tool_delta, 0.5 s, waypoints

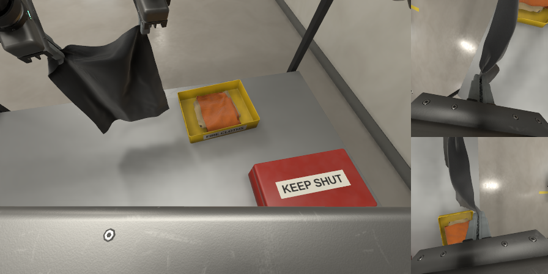R -145 260 443, -34 87 36, -35 -47 81, 2. L -329 267 362, -15 89 44, 36 46 -81, 3. Base. Head 0 61. Camera 672, 0 88 48, 100 0 0

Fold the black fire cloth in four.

R513506486500497500498 L500526530493529489497 B500500500
